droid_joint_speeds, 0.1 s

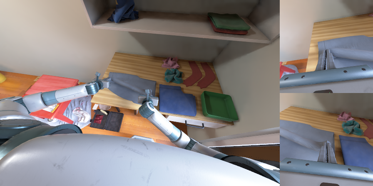R joints 12 8 -59 119 -32 -87 54, 530 10 883, 82 0 -57, 0 -100 0, 4. L joints 24 63 -58 115 -4 -48 78, 618 383 869, 82 0 -57, 0 -100 0, 6. Torso joints 806. Base. Head 10 58. Camera 121 15 1517, 52 9 -85, 17 -98 0

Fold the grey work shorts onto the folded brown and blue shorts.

[-0.18, 0.06, -0.11, -0.02, -0.19, 0.09, 0.14, 0.99, -0.17, 0.01, 0.02, 0.01, -0.20, 0.02, 0.13, 0.94, -0.001, 0.000, 0.000, 0.00, 0.00, 0.00]
